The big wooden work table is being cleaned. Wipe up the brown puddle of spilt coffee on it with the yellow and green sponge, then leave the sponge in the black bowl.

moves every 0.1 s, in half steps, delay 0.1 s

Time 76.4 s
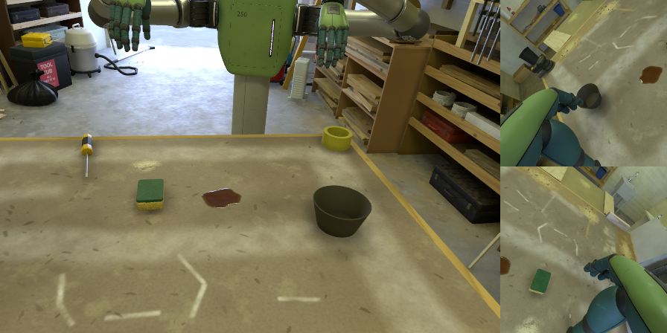C531 R434553479500600501496501400096t515488623i521606624m504606625r487607622l472604602e387552556 L549561505500600500505500600096t515512623i521394624m504394625r487393622l472396602e626543554

hold
R500506496500504500500t500501500i500499500r500496500l500498501
R502518489498510499500t500510503i500495502m500497501
R506536483498518499500t500502501i500498501m500497500r500498500
R508552475499526497500i500499501m500497500
R508562467498532496500t500498499
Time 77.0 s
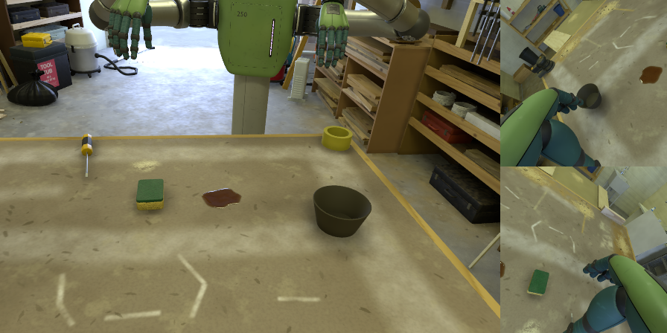C531 R435561475501600500482500402096t515492624i521603625m504603626r487603622l472602603e388555555 L549561505501600500505500600096t515512623i521394624m504394625r487393622l472396602e626543554

R507570465496534495500
R508572463498536496500
R510570464497536498500
R510570464497536498500
R508570463498538496500e530524478
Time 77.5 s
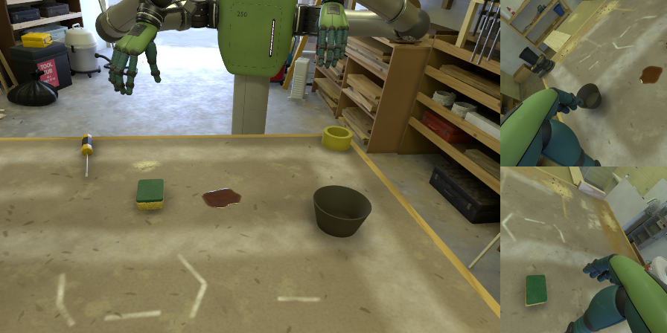C531 R437580465504600496451498413096t515491624i521603625m504603626r487604622l472602603e394563549 L549561505501600500505500600096t515512623i521394624m504394625r487393622l472396602e626543554

R508572463498538496500e534522479
R510570464495536497500
R510572464495536497500
R511574462498536496500
R511574462498536496500
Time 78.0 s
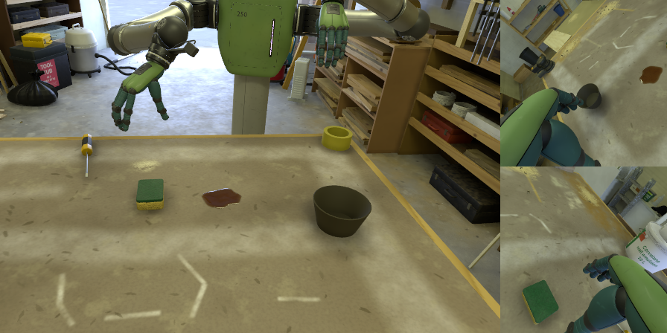C531 R440600455505600492423499436096t515491624i521603625m504603626r487604622l472602603e406570543 L549561505501600500505500600096t515512623i521394624m504394625r487393622l472396602e626543554

R511574462497536498500
R509572461497534498500
R510574464497534498500e566516477
R509560470497528498500
R506540478497520498500
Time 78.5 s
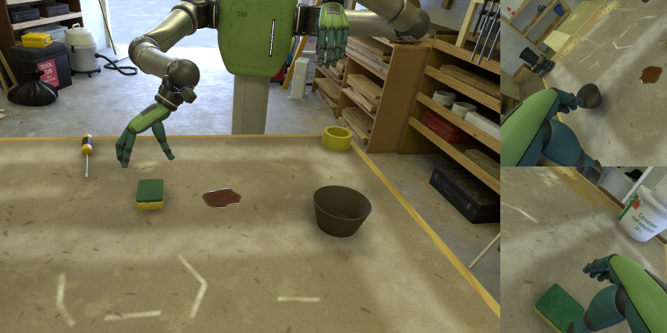C531 R442619445505599488407500463096t515491624i521603625m504603626r487604622l472602603e423576537 L549561504501600500505500600096t515512623i521394624m504394625r487393622l472396602e626543554

R503524488498510499500
R500508496
hold
R500500500
hold
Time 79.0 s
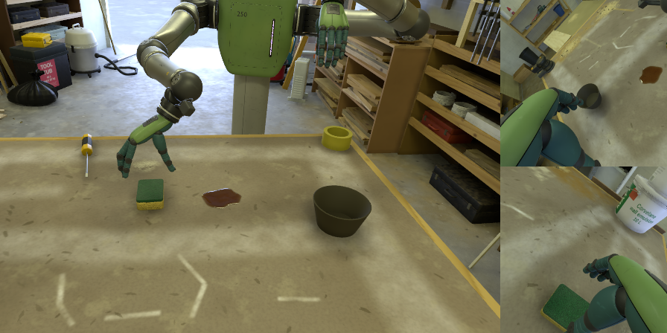C531 R443622443505599487406500467096t515491624i521603625m504603626r487604622l472602603e427577536 L549561505501600500505500600096t515512623i521394624m504394625r487393622l472396602e626543554

R500508500
R499520502
R498536503
R497550505i500499501l500502499
R497556505t500505501i500494500m500496500r500495500l500499501
